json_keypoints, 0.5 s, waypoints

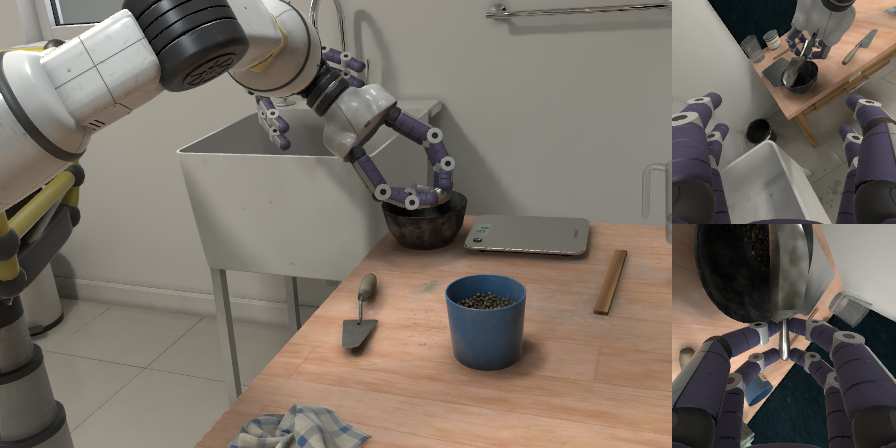R 824 54 138, 66 -26 -70, 75 24 62, 8, tips 30 -16 232, 29 18 234, -29 20 234, -29 -19 234. L 631 396 247, 66 -56 -49, -74 -55 -37, 202, tips 29 117 235, 29 -117 235, -29 -117 235, -29 117 234. Camera 654 -1218 583, -1 93 -36, 99 -3 -10
{"right": {"points": [744.1, 85.2, 222.4, 813.3, 50.7, 129.6, 834.0, 57.5, 146.6], "thumb": [29.7, -15.8, 232.0], "index": [29.5, 17.5, 233.7], "middle": [-29.5, 20.0, 233.8], "ring": [-29.5, -19.4, 233.9]}, "left": {"points": [551.0, 463.1, 305.4, 548.3, 334.2, 205.1, 713.3, 456.9, 287.9], "thumb": [29.5, 116.9, 234.5], "index": [29.5, -116.9, 234.5], "middle": [-29.5, -116.8, 234.5], "ring": [-29.5, 116.9, 234.5]}}

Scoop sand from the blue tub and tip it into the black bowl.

{"right": {"points": [739.0, 94.5, 180.5, 799.8, 63.9, 81.1, 815.3, 61.3, 93.5], "thumb": [29.7, 8.4, 219.7], "index": [29.5, -18.2, 216.1], "middle": [-29.5, -20.0, 213.4], "ring": [-29.5, 21.2, 212.8]}, "left": {"points": [551.0, 462.8, 305.6, 548.3, 333.8, 205.4, 713.3, 456.4, 288.3], "middle": [-29.5, -116.9, 234.5]}}
